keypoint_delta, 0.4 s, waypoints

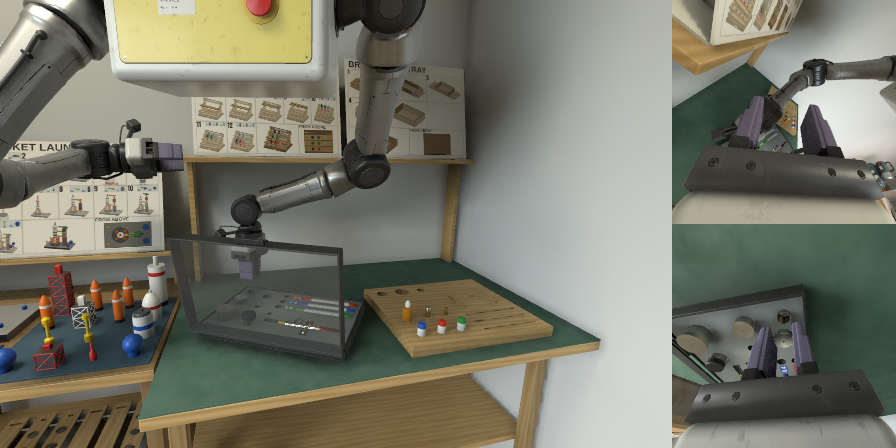R -226 334 869, 0 100 0, 25 0 97, 22. L -387 32 848, 91 0 40, 35 -50 -79, 47. Base. Camera 422, 0 22 98, 100 -2 0

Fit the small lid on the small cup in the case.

R497503500508500507504499492 L500500500 B500500500
